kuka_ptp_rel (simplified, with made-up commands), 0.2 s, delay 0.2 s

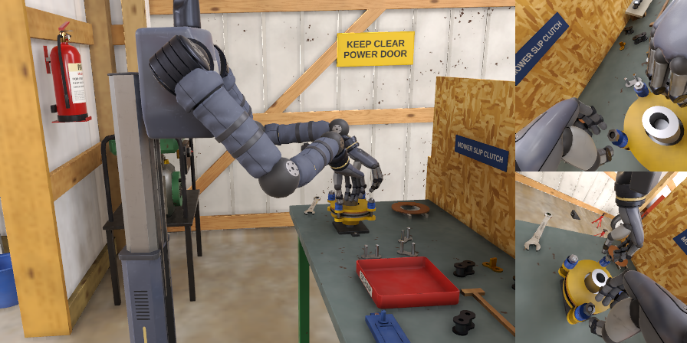R joints 38 2 -64 82 26 -61 15, 488 142 124, 0 1 -100, 64 77 1, 26, tips 15 26 124, 21 68 125, 4 68 125, -13 68 121, -27 70 109. L joints 22 34 -21 87 46 -60 -12, 579 275 122, 0 0 -100, -89 45 0, 27, tips 15 -26 124, 21 -68 125, 4 -68 125, -13 -68 121, -28 -71 109. Torso joints 926. Base. Camera 278 -1216 553, -4 97 -24, 100 4 -3

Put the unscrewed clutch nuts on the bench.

R: PTP_REL {A1 -0.97, A2 -0.04, A3 -0.05, A4 1.36, A5 -2.03, A6 -0.61, A7 1.97}
R: GRIP(30.8)
L: PTP_REL {A1 0.69, A2 0.84, A3 -0.76, A4 -0.88, A5 5.91, A6 -0.59, A7 -7.93}
L: GRIP(30.2)
